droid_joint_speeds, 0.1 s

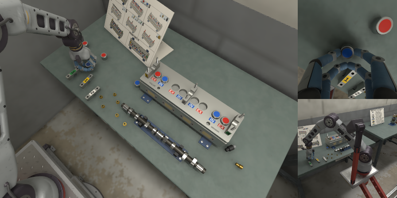R joints -35 46 93 0 41 81, 750 351 909, 0 0 -100, 69 -72 0, 28, tips 19 -22 146, 18 22 146, -18 6 141, -18 -6 141. Torso joints 470. Base. Camera 558 -249 1639, 32 28 -91, 65 -76 -1

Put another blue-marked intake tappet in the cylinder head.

[0.01, -0.20, 0.00, 0.00, 0.21, -0.01, 0.89, 0.000, 0.000, 0.000, 0.000, 0.000, 0.000, 0.000, 0.000, 0.000, 0.000, 0.000, 0.000, 0.000, 0.000, 0.000, 0.00]
